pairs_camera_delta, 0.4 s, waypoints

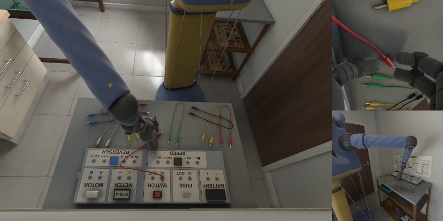R -55 120 819, 25 31 92, -12 -93 35, 21, tips 0 -23 158, 15 20 160, -15 21 160. Base. Camera 793, 8 -51 -86

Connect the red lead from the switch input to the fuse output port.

position x=+21 y=+3 z=+17 grip=+1 thumb thumb_x=+0 thumb_y=+1 thumb_z=+0 index index_x=+0 index_y=+0 index_z=+0 middle middle_x=+0 middle_y=+0 middle_z=+0 | base forward=+0 left=+0 turn_left=+0.0
